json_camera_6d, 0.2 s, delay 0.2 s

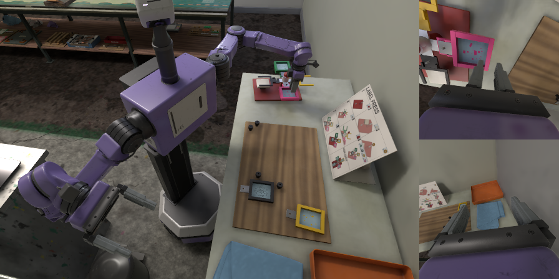R -149 185 495, 90 44 5, -33 72 -61, 94. L 449 -277 1267, 5 65 76, -6 76 -65, 27. Base. Camera 986, -5 -63 -77
{"right": {"position": [-0.149, 0.185, 0.495], "rotation": [0.303, -0.532, -0.791, -0.326, 0.722, -0.610], "gripper": 0.094}, "left": {"position": [0.449, -0.277, 1.267], "rotation": [0.997, 0.010, -0.074, -0.056, 0.761, -0.646], "gripper": 0.027}, "base": [0.000, 0.000, 0.000]}

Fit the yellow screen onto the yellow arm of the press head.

{"right": {"position": [-0.149, 0.185, 0.494], "rotation": [0.303, -0.532, -0.791, -0.326, 0.722, -0.610], "gripper": 0.094}, "left": {"position": [0.444, -0.225, 1.223], "rotation": [0.986, -0.021, -0.163, -0.090, 0.761, -0.643], "gripper": 0.027}, "base": [0.000, 0.000, 0.000]}
